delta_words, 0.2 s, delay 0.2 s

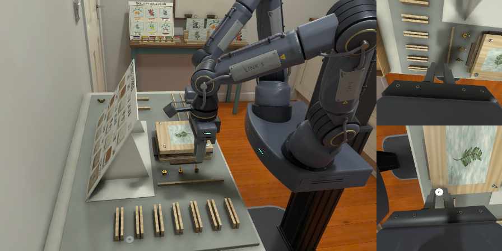R 77 572 965, 0 100 0, -98 0 -17, 19. L 61 496 645, -1 100 0, -18 0 98, 20. Base. Camera 656, 4 53 85, 100 -7 0

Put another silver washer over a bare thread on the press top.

R down 7 tipaway 0 close 19 L right 0 B500500500
